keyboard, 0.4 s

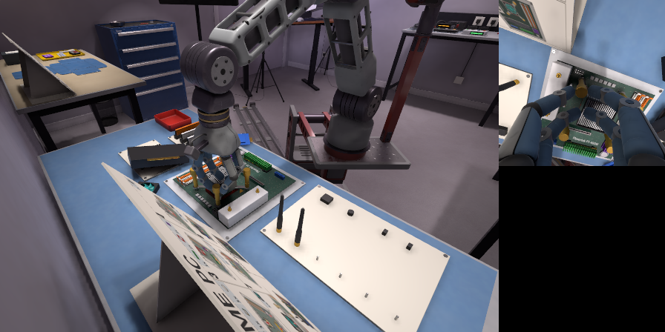R -69 360 439, 0 100 0, -90 0 43, 19, tips 18 -17 147, 18 17 147, -18 10 144, -18 -9 144. Base. Camera 439, 0 59 81, 100 1 0

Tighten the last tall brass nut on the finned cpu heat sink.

> a14 s1 q48 middle 0 5 2 ring 0 -5 1
